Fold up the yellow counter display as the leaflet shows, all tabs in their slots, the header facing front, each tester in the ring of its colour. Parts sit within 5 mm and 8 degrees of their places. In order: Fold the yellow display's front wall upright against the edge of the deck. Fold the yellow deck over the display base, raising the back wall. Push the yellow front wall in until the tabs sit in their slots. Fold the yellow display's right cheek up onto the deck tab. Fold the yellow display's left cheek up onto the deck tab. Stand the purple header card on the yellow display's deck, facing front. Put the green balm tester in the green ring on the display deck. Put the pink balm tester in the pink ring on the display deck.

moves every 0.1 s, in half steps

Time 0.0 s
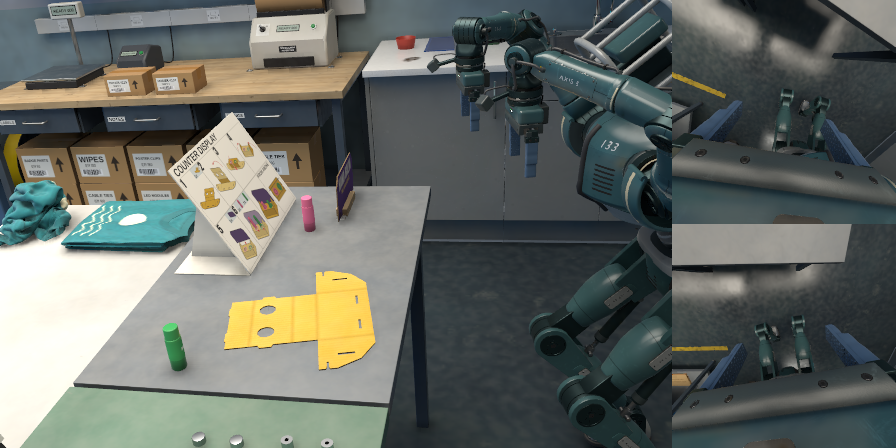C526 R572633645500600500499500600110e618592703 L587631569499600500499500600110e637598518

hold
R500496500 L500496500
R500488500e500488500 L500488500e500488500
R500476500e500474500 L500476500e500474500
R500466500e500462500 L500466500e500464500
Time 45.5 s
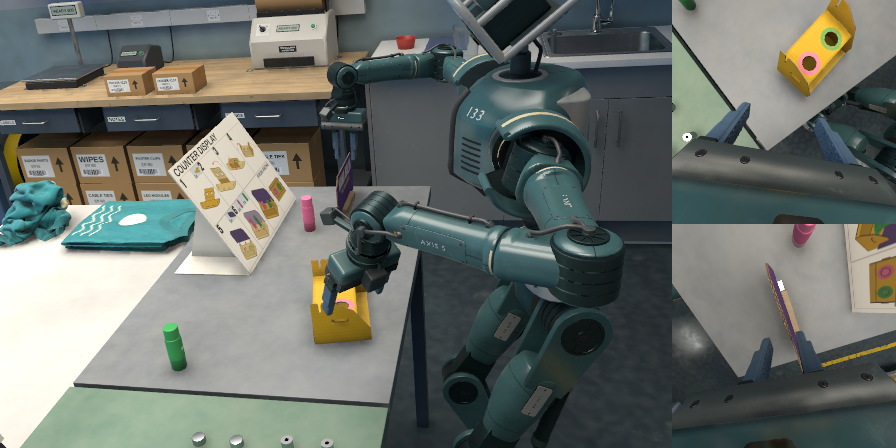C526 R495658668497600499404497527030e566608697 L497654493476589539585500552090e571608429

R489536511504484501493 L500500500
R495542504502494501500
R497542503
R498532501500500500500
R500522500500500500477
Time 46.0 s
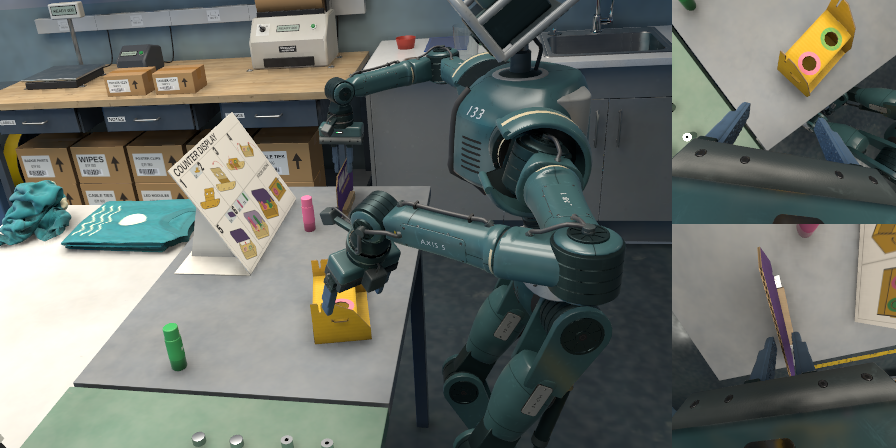C526 R493668670497600501402497519023e564609697 L496654493476589539585500552090e571607429

hold
hold
R500500500
hold
hold
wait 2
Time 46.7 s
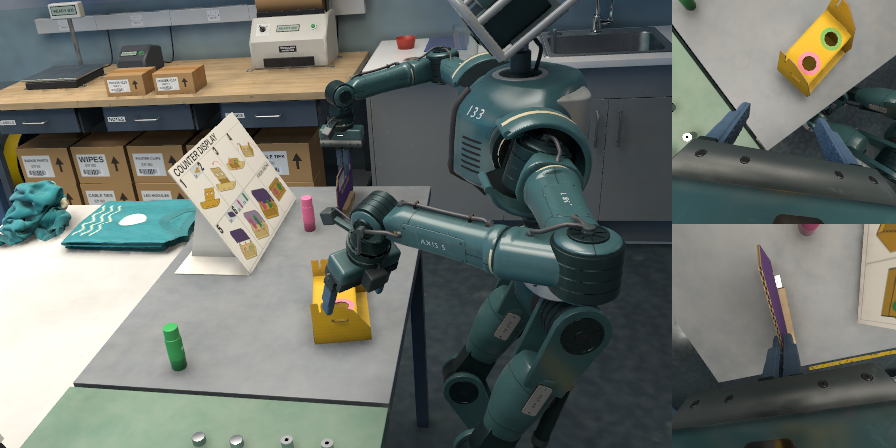C526 R493669670497600501402497519002e564609697 L497654493476589539586500552090e571607429

R500490500
R499480496
R499466482
R498456463500498500500
R493454429500496500500
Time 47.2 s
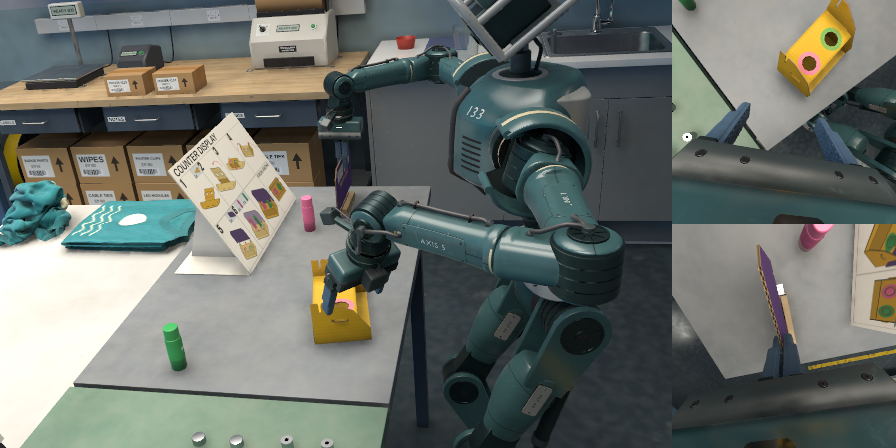C526 R493661664497600501402497519002e563608696 L497654493476589539585500552090e571607429

R490460399499494498500e437490482 Le500502500
R487466379499494498500e420488473
R487468373499494498500e409486463
R489468372499494498500
R487468373499494498500
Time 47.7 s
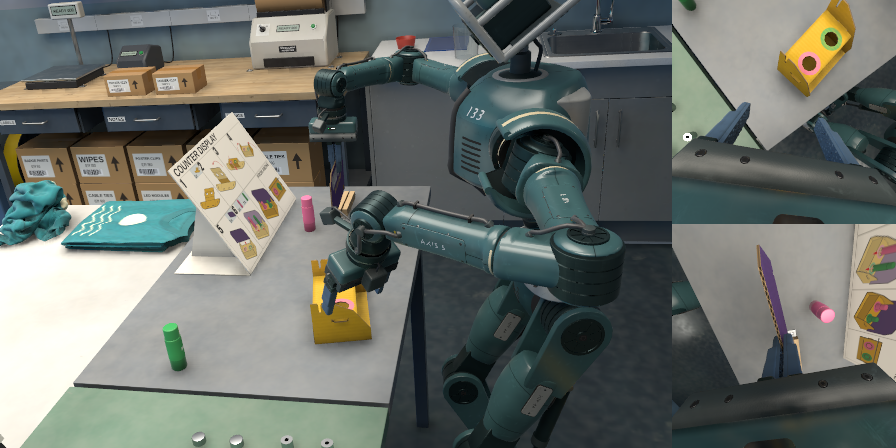C526 R489652631498600501401498513002e541605689 L497654493476589539585500552090e571608429

R487468373499494498500
R486470371500492500500e408476424
R486474371498492501500
R486480371498494499500
R486488369499494498500
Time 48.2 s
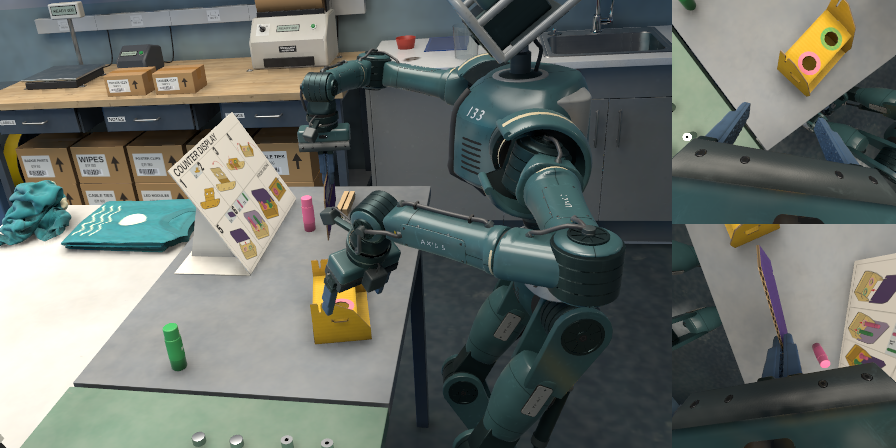C526 R485645596499600501400499507002e517601667 L497654493476589539585500552090e571608429

R485494367500494500500
R485496367498494501500e447488386
R486496369498494501500e458486381
R486496369500492500500e467492376
R486498369500492500500e479494373
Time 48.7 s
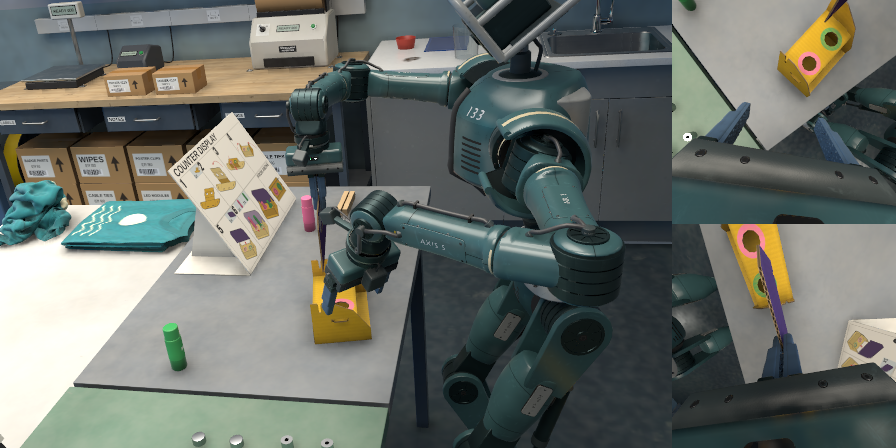C526 R482644560500600502400500501002e503598634 L496654493476589539585500552090e571608429

R487500373498494501500e491496378
R486502385498494501500e501498385
R490504413
R494510443
R496510472
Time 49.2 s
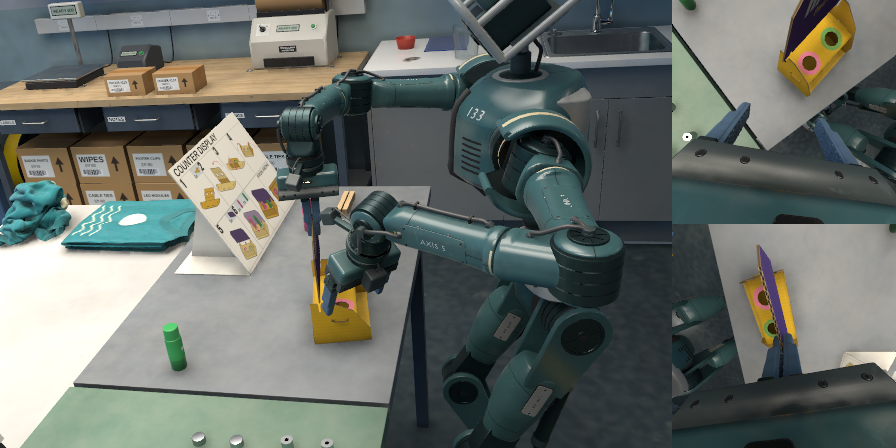C526 R480645536500600501400500497002e503597607 L497654493476589539585500552090e571608429

R497508490
hold
hold
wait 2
R498500501
R498500501499500498500
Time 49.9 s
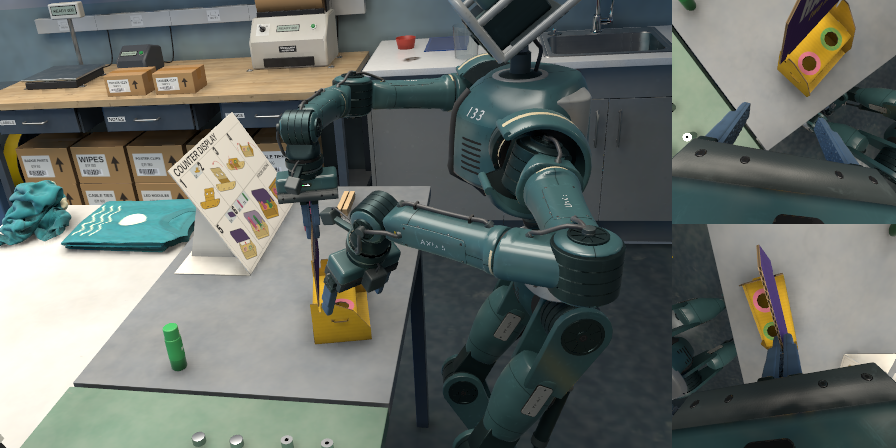C526 R479646536500600501400500497002e503598606 L497654493476589539585500552090e571608429

R498508501501500498500
R499516498504500499500
R501522496507500502500
R500524494507500502500
R501524496504500501500
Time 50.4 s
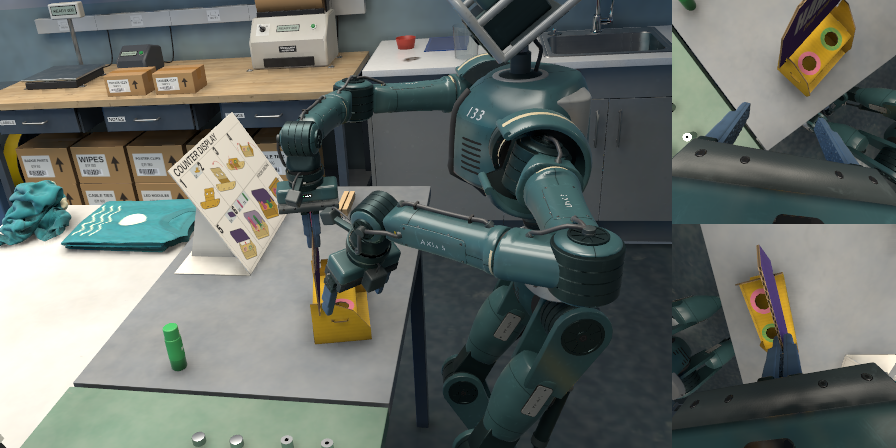C526 R479651535500600505400500497002e503600603 L497654493476589539585500552090e571608429

R500522500502500499500
R500516500
R499510498
R499510498498500501500
R501514502494500500500
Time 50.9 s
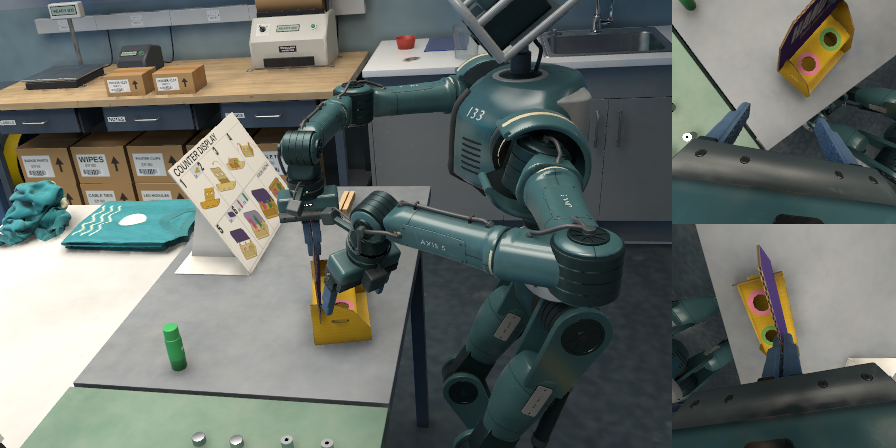C526 R479655535500600505400500497002e503602603 L497654493476589539585500552090e571608429

R500514508492500500500
R500512508494500500500
R499508504496500499500
R500506500
hold
